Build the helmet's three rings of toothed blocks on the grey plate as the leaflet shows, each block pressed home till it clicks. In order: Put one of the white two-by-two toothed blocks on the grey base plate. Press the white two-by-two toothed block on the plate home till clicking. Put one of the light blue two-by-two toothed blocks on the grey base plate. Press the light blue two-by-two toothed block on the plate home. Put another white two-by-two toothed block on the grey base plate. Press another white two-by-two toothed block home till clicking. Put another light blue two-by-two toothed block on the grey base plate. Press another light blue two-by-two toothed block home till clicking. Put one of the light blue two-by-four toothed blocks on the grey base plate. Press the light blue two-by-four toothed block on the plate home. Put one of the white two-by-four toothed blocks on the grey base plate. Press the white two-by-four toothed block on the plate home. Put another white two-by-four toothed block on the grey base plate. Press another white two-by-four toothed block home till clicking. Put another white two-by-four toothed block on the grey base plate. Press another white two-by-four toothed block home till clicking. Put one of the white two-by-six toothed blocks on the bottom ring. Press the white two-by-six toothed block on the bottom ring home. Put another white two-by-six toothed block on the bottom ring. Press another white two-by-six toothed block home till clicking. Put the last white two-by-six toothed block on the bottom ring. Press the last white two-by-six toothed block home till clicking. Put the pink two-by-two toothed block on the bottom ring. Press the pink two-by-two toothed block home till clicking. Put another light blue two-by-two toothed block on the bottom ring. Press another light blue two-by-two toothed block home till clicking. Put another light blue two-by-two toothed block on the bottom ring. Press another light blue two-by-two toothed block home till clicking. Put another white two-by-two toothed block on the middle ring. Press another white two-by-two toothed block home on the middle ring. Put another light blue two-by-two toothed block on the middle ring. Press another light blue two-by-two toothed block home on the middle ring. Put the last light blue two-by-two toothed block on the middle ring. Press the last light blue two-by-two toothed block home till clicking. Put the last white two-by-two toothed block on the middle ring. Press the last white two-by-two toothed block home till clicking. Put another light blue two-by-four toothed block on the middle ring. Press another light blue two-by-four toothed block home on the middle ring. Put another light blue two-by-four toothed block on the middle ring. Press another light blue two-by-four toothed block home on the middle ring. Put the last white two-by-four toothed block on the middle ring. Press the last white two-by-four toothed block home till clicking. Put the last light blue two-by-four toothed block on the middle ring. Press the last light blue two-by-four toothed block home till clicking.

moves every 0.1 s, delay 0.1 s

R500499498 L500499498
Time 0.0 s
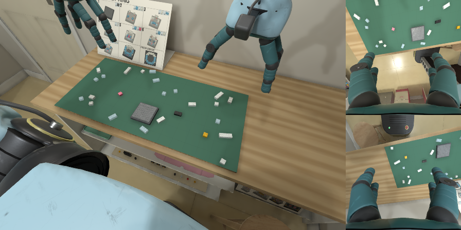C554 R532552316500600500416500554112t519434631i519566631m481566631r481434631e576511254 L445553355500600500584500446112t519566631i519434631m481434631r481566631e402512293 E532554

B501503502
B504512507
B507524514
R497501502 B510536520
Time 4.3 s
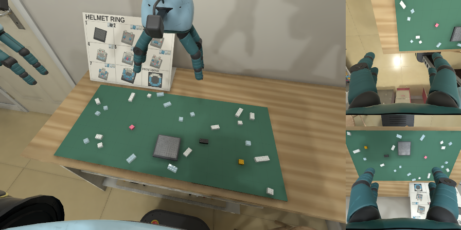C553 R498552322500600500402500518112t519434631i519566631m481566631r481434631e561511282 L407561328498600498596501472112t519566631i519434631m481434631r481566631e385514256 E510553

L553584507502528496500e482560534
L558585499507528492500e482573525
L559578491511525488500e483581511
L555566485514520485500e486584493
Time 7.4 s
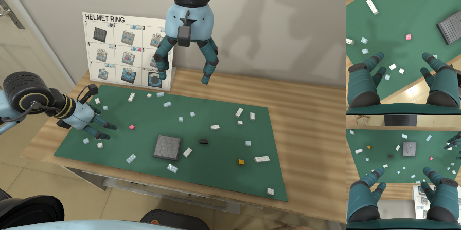C553 R508559324499600494401500516074t519456631i519546631m481546631r481454631e571516283 L441610323526593527573500432074t519544631i519454631m481454631r481546631e376568251 E510553

R538523506494498500500t500512500i500489500m500489500r500511500 L501500498500499500500t500488500i500511500m500511500r500489500
R538524506494498500500t500512500i500489500m500489500r500511500 L501501499t500488500i500512500m500512500r500488500
R538524506494498500500t500511500i500488500m500488500r500512500 Lt500489500i500512500m500512500r500488500
R538525506495498501500t500505500i500488500m500488500r500512500 Lt500495500i500511500m500511500r500489500
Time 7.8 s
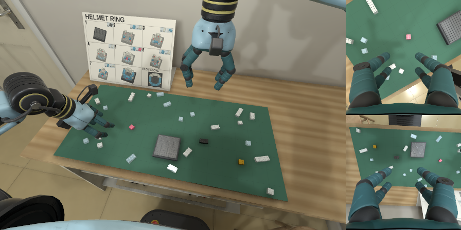C553 R521566326498599487401500514047t519470631i519534631m481534631r481466631e580520283 L441610323526593527574500433046t519530631i519467631m481467631r481533631e376568251 E510553

R537526506495498501500t500504500i500494500m500494500r500506500 Lt500496500i500506500m500506500r500494500
R537526506495498500500t500501499e517515499 L501500498i500502499m500502499r500498499
R537527506495498500500t500506499i500494498m500494498r500506498e514514500 Lt500493499i500507498m500507498r500493498
R536527506494498500500t500501500i500498500m500498500r500502500e513514499 Lt500499500i500501500m500501500r500499500
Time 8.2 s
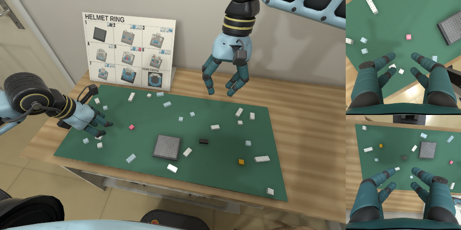C553 R533575328497598481401500512031t519477631i519524632m481524632r481476632e587526283 L441610323526593527574500433030t519523631i519476631m481476631r481524631e376568251 E510553

R535528505495498500500t500503499i500493498m500493498r500507498e512515499 Lt500497499i500506499m500506499r500494499
R535528506495498500500t500498500i500500501m500500501r500500501 L501500499t500502501i500499501m500499501r500501501
R535529505495498500500i500501500m500501500r500499500 Lt500502500
R534530505495498500500 L501500499
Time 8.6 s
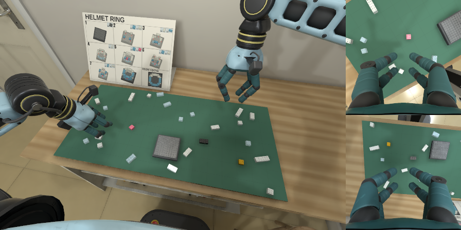C553 R545585330497597474400500509023t519480630i519520630m481520630r481480630e591531282 L441610323526593527574500433023t519520631i519480630m481480630r481520630e376569251 E510553

R532531505495498500500
R531532505496498500500 L500500499
R529534505496498500500 L500500499
R528535505497499500500e501516503
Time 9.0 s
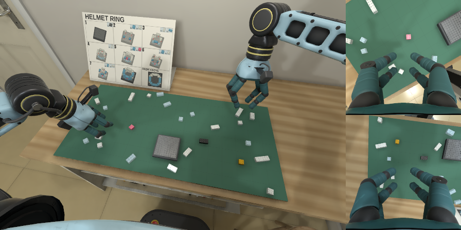C553 R556595332497595468400500507028t519478631i519522631m481522631r481478631e594537282 L441610323526593527574500433027t519522631i519479631m481479631r481521631e376568251 E510553

R526537504497499500500e499517504 L500500499
R523537503497499500500e498517503 L500501499
R517536502e496518505
R512532501
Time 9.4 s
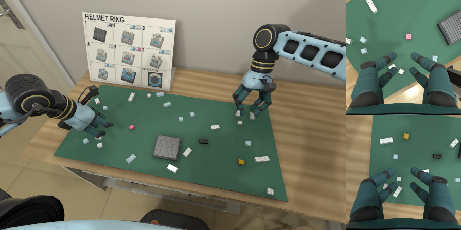C553 R565608334497593464400499506028t519478631i519522631m481522631r481478631e594543283 L441611323526593527574500433027t519522631i519479631m481479631r481521631e376569251 E510553

R507525500
R504518499
R502511499500500500500 L501501498
R501507499
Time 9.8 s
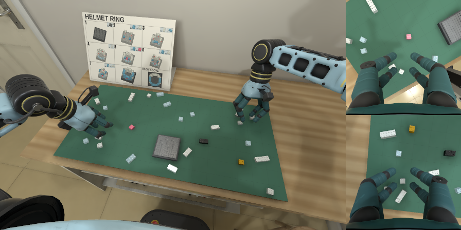C553 R568617334498593463400500505028t519478631i519522631m481522631r481478631e594548284 L441611323526593527574500433027t519522631i519479631m481479631r481521631e376569251 E510553

L501502499
hold
R500500499 L500500499
hold
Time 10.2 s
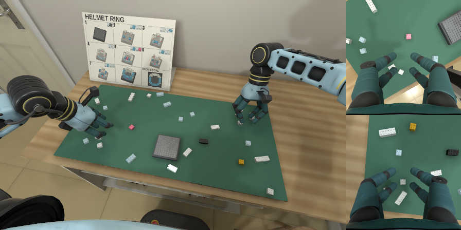C553 R568619335498593462400500505028t519478631i519522631m481522631r481478631e593549284 L441612323526593527574500433027t519522631i519479631m481479631r481521631e376569251 E510553

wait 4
R501499498
hold
hold
hold
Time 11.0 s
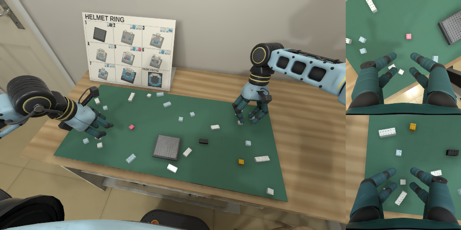C553 R568619334498593463400500505028t519478631i519522631m481522631r481478631e593549284 L441612323526593527574500433027t519522631i519479631m481479631r481521631e376569251 E510553

R501505499
R502511500
R502516500
R502517500
R501514500
